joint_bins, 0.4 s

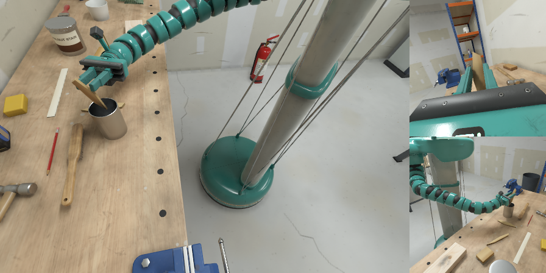R joints -14 25 -26 -2 103 -18 63, 325 562 1081, -46 87 18, 88 47 0, 25. Torso joints 664. Camera -118 726 1406, 30 -51 -80, -82 -56 6

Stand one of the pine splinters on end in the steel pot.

112 122 142 128 125 123 114 47 128
